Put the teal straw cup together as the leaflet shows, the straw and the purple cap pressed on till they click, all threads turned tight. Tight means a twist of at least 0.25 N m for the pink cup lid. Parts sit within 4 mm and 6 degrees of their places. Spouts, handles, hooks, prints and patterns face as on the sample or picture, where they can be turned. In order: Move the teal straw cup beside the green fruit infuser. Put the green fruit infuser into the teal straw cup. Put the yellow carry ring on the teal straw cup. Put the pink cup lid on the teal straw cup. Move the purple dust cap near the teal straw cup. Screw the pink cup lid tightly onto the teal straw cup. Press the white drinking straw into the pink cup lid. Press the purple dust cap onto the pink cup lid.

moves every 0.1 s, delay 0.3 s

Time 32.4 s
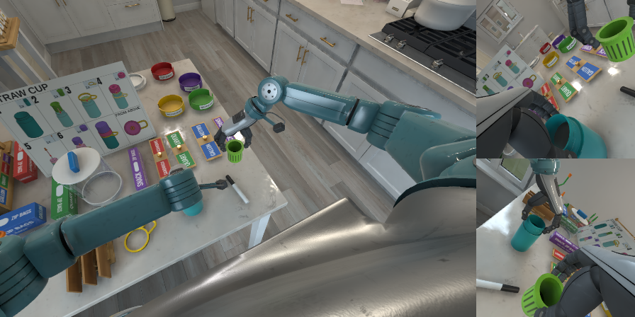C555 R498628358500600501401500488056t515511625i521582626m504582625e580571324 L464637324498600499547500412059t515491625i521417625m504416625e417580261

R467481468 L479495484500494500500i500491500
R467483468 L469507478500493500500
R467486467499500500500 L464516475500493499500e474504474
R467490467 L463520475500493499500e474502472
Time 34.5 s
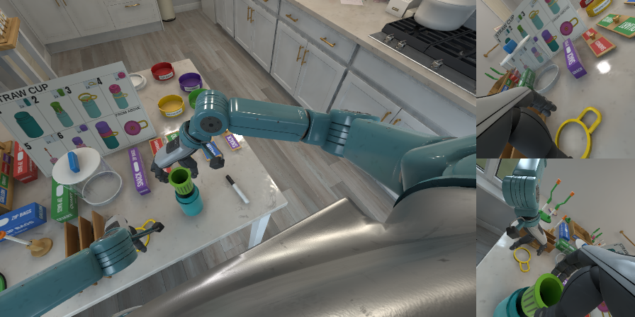C555 R463616323500600500401500488056t515511625i521582626m504582625e558577326 L423656296500600500574500433096t515508624i521398626m504398625e394583230

R500518499 L500516499t500498500i500501500m500501500
R500521500 L500510500t500499500i500500499m500501500
R500523500 Lt500497500i500502500
R500525500 Li500501500m500501500
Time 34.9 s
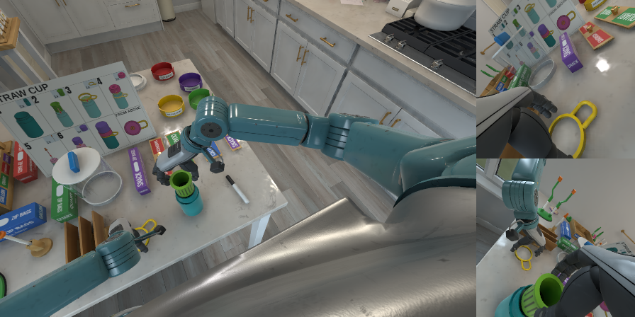C555 R463621323500600500401500488056t515511625i521582626m504582625e558579325 L423663296501600500574499433087t515503625i521401626m504401625e396585230

R500522500 Lt500501500
R500517500 Li500501500
R500510500
R500506500 Lm500501501
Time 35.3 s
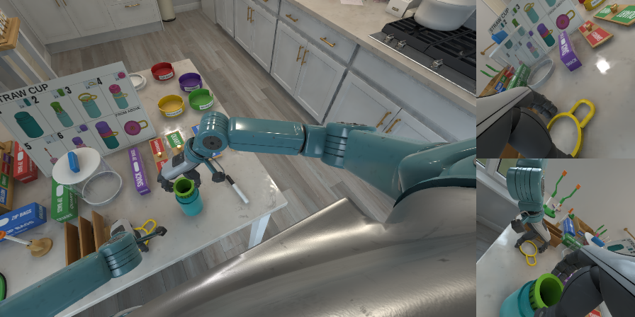C555 R463631323500600500401500488056t515511625i521582626m504582625e558582322 L423665297500600501574500433082t515500625i521403626m504403625e396586230

hold
Lm500502501
hold
hold
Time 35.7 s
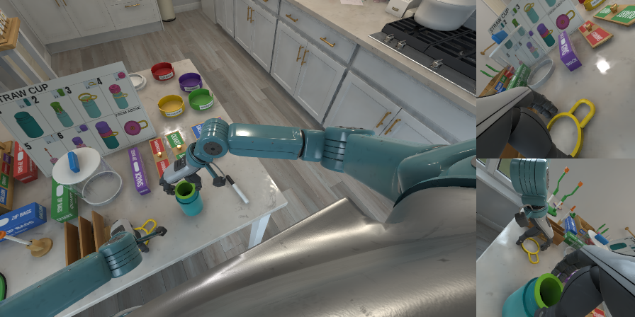C555 R463634323499600500401499488056t515511625i521583626m504582625e558584321 L423665297500600501574500433084t515502625i521404626m504403625e396586230

R500501500t500502500i500499500m500499500 L501502499499501499500t500496500i500505500m500506500
Rt500501500i500500501m500499500 L501502499499502499500t500490500i500511500m500511500
Rt500499500i500501500m500501500 Lt500490500i500511500m500512500
R501500500t500498500i500502500m500502500 Lt500497500i500499500m500503500
Rt500497500i500503499m500503500 L500502499499501500500t500497500i500501500
R500499501t500497500i500503500m500503500 Lt500492500i500505500m501500500
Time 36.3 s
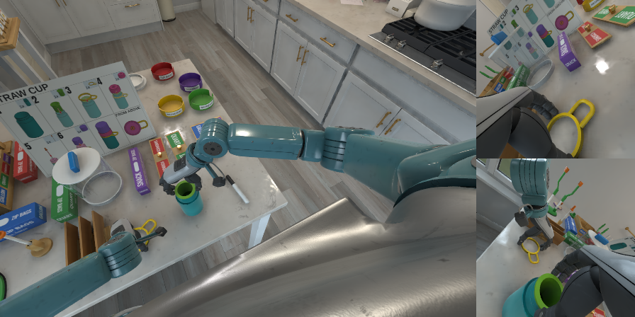C555 R463634323499600500401499488057t515510625i521583626m504582625e558584321 L423665297500600501573500432073t515497625i521411626m504407625e396586230

R500495501t500492500i500508500m500509500 L500497499t500488500i500509500m501502500e497496502
R500489502t500489500i500511500m500512500 L500490499i500507500e494494501
R505480507 L501475501500502500500t501487500i499510500m500505500e489490500
R510473513 L503463502500505500500e486485499
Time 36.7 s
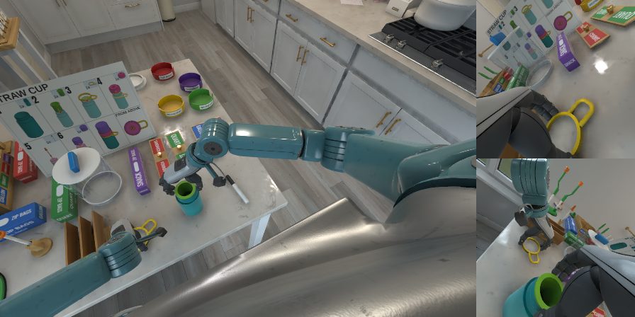C555 R463634323500600500401500488063t515507625i521586626m504585625e558584321 L423665297500600500573500431069t515495625i521411625m504410625e396585230

R516469520 L507455505500508500500e486482502
R520468526 L512453508500509500500e489483507
R522469529500500499500 L518454512500509499500e494486514
R523469530 L523457516500509499500
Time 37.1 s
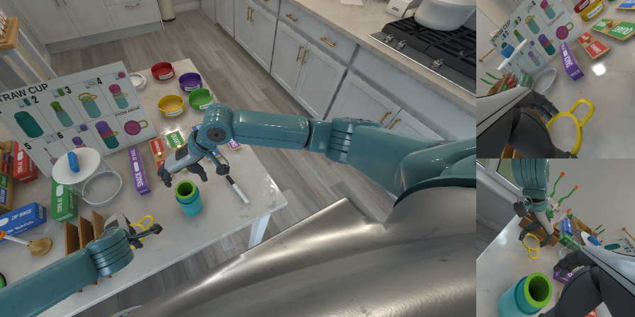C555 R466625327499600500401500488084t515497625i521596626m504596625e560580323 L424653297500600500569500428068t515494625i521412625m504411625e392581230

R523471530 L528462520499509500500
R521474527 L532467523499509500500
R516480520 L536473525500509500500e517495535
R510487513 L538479527500509500500e521495536
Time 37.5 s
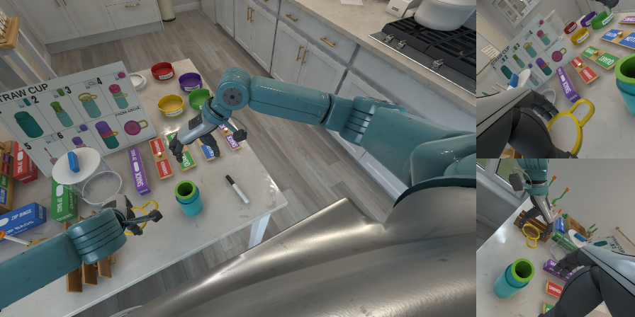C555 R476611340500600500401500488085t515497625i521596626m504597625e567572328 L432633303501600500558500419068t515494625i521412625m504411625e389575235

R504495507 L540487528500509500500e526498535
R501499502 L540494528500509500500e529500531
L536506525500508500500e527503524
L529514521501507500500e523504516
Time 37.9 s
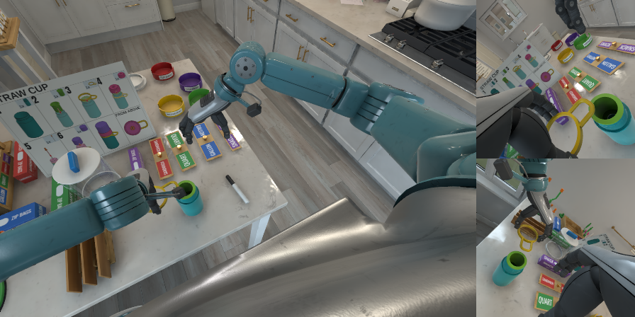C555 R482604347500600500401500488085t515497625i521596626m504597625e572566330 L448622314500600500547500412068t515494625i521412625m504411625e396573250

L518516512501506500500
L508513505501504499500
L502508501
hold
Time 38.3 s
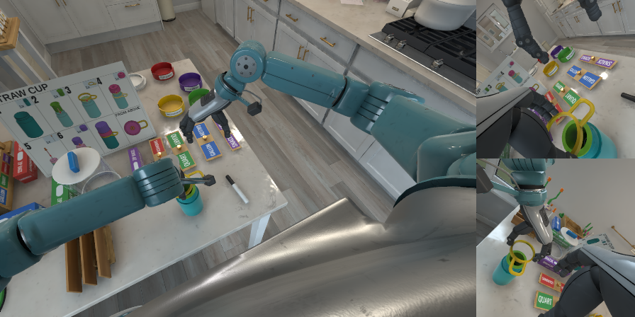C555 R482604347500600500401500488085t515497625i521596626m504597625e572566330 L462626323500600499537500407068t515494625i521412625m504411625e408574261

L500501500500500500500
hold
hold
L500502500
L501505500
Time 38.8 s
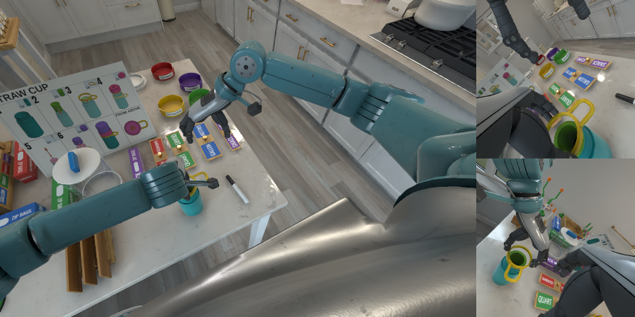C555 R482604347500600500401500488085t515497625i521596626m504597625e572566330 L463628324500600500534500406068t515494625i521412625m504411625e410575261

L501509499
L501512499
L500515500
L499516500
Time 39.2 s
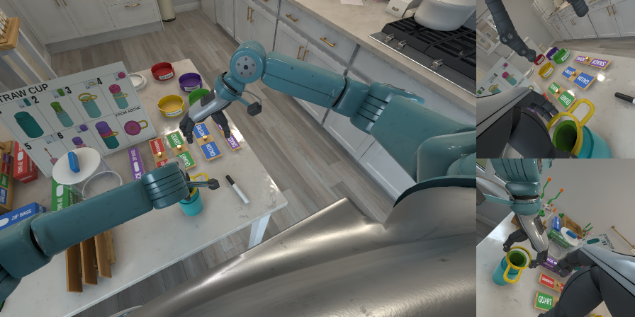C555 R482604347500600500401500488085t515497625i521596626m504597625e572566330 L464630324500600500534500406068t515494625i521412625m504411625e410576261

L500516500
L500514500
L500509500
L500506499
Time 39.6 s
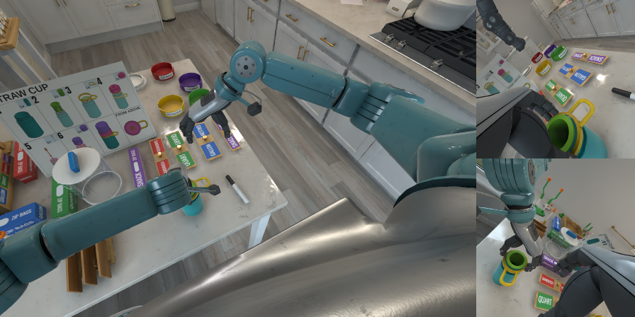C555 R482604347500600500401500488085t515497625i521596626m504597625e572566330 L464637324500600500534500406068t515494625i521412625m504411625e411578259

hold
hold
L500501500t501490500i500507500m500503500
L499500500t500497500i500502500m500501500
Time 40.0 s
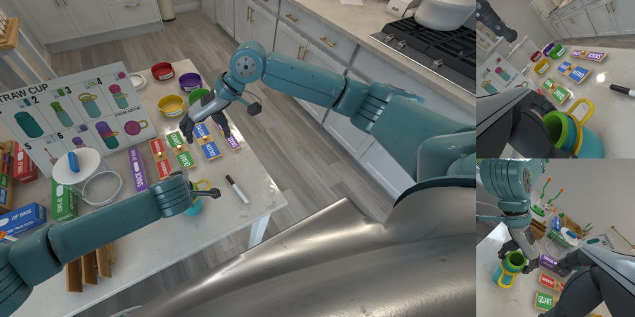C555 R482604347500600500401500488085t515497625i521596626m504597625e572566330 L464640324500600500534500406068t515494625i521412625m504411625e412580258

Lt500501500i500499500m500499500
Lt500501500i500499500m500498500
L500500500t500502500i500498500m500498500
L500499500t500502500i500497500m500497500
L500495500t500506500i500494500m500494500
L500490500t500511500i500489500m500489500e497494504
L500482500i500491500e495491506
L499475501t500506499e495489506
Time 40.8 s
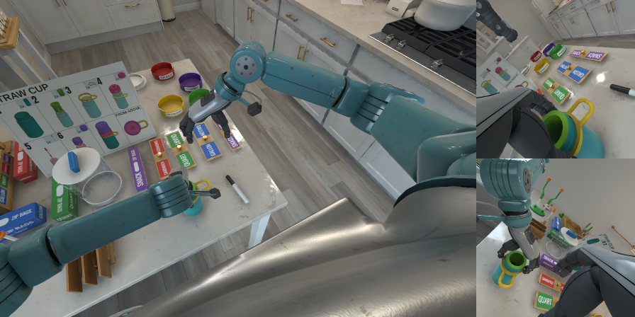C555 R482604347500600500401500488085t515497625i521596626m504597625e572566330 L464640324500600500534500406073t515497625i521409625m504409625e412580258

L494470505500497500500i500499500
L488469508500495500500t500501500
L482471512499494500500t500501500
L478475515499493501500
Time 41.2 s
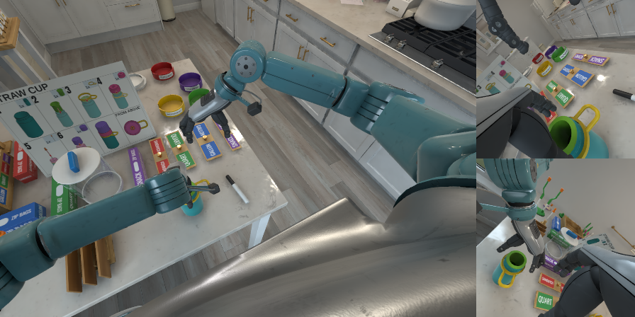C555 R482604347500600500401500488085t515497625i521596626m504597625e572566330 L463632324500600500534500406094t515507624i521398625m504398625e410576260

L481483513500494501500
L487490509500496500500
L493495504
hold
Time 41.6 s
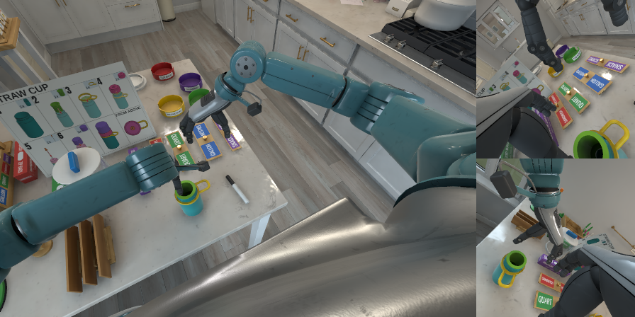C555 R482604347500600500401500488085t515497625i521596626m504597625e572566330 L456620329500600499543499409096t515509624i521398625m504398625e408571262

L500500500
hold
hold
B499496504
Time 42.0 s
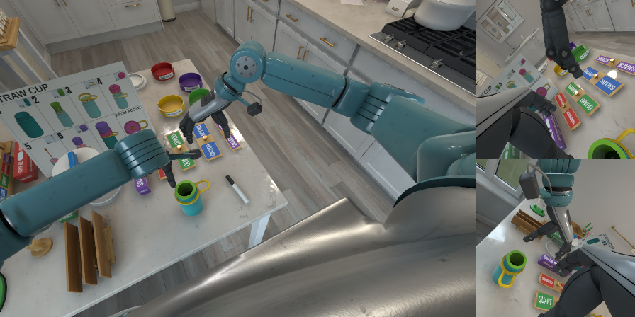C555 R482604347500600500401500488085t515497625i521596626m504597625e572566330 L453617331500600499546499411095t515508624i521398625m504398625e407570263

B497489510
B495481518
B493473525
B492465531
B491458537
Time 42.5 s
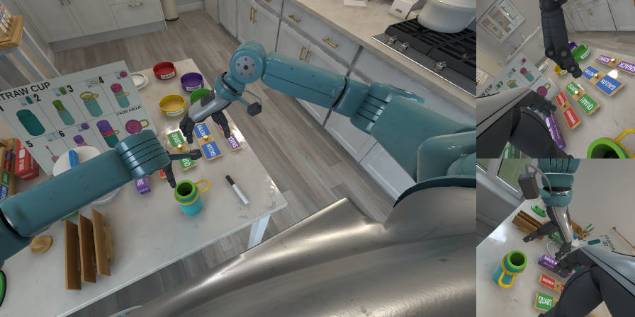C555 R482604347501600500401501488085t515497625i521596626m504597625e572566330 L453617331500600499546499411095t515508624i521398625m504398625e407570263

B489453543
B488448548
B488443553
B487438556
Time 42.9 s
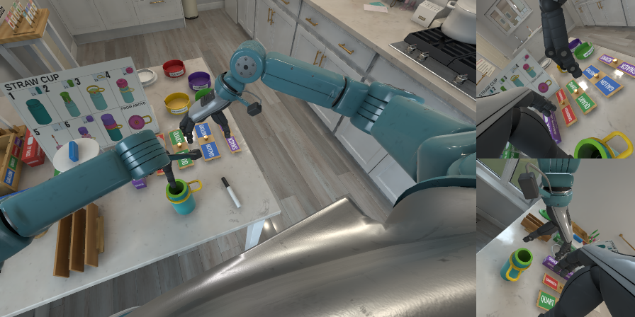C555 R482604347501600500401501488085t515497625i521596626m504597625e571566329 L453617331500600499546499411095t515508624i521398625m504398625e405570264

B486435558
R501500501 B486434560
B487433562
B487433562
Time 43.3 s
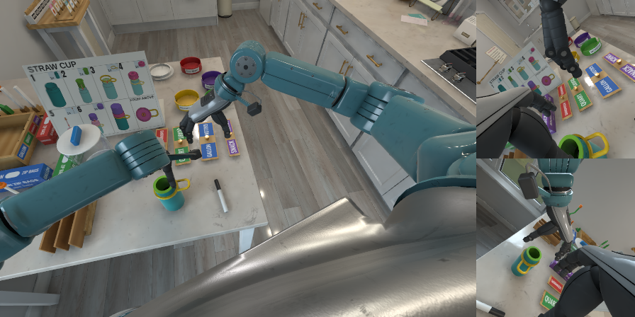C555 R482604347501600500401501488085t515497625i521596626m504597625e571566328 L453617331500600499546499411095t515508624i521398625m504398625e404570264

B486434560
B486435558
B487438557
B488442554
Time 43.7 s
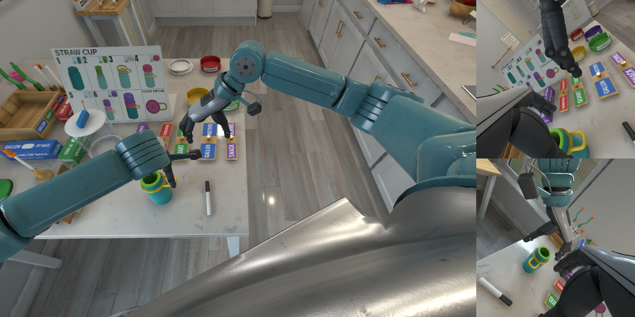C555 R482604347500600500401500488085t515497625i521596626m504597625e570566328 L453617331500600499546499411095t515508624i521398625m504398625e404570264

B488447549
B489452544
B491458538
B492464532
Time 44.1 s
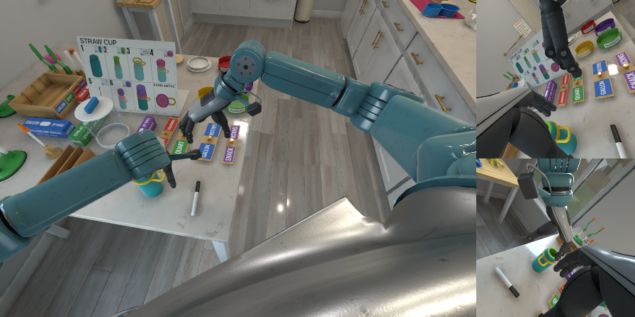C555 R482604347500600500401500488085t515497625i521596626m504597625e570566328 L453617331500600499546499411095t515508624i521398625m504398625e404570264

B493471526
B495479520
B497487513
B498495506
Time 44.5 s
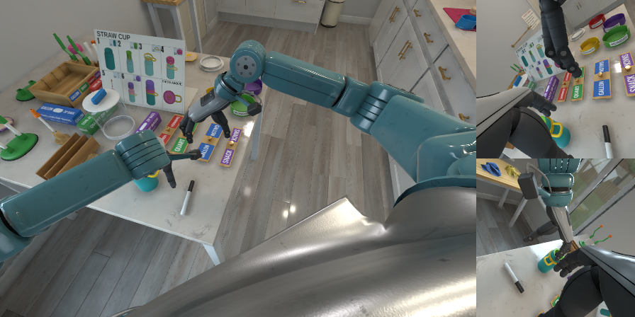C555 R482604347500600500401500488085t515497625i521596626m504597625e571566329 L453617331500600499546499411095t515508624i521398625m504398625e405570263

B499495505
B501488511
B501477522
B502466532
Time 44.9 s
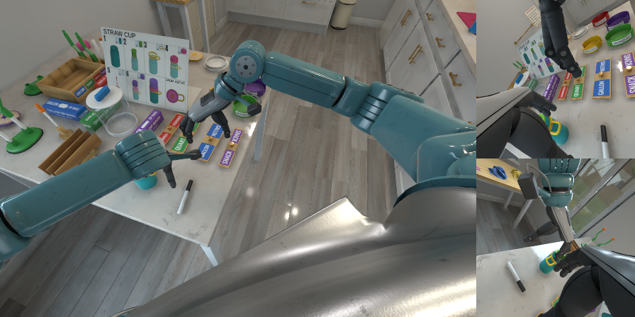C555 R482604347500600500401500488085t515497625i521596626m504597625e572566330 L453617331500600499546499411095t515508624i521398625m504398625e407570263

B503457540
B504450547
B504444553
B505439558
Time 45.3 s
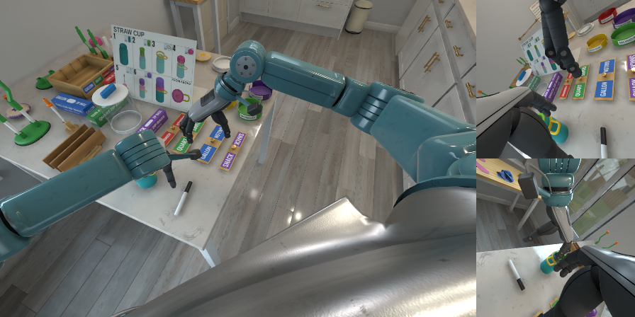C555 R482604347500600500401501488085t515497625i521596626m504597625e571566328 L453617331500600500546499411095t515508624i521398625m504398625e405570263

B505436561
B506434563
B506434563
B506436562
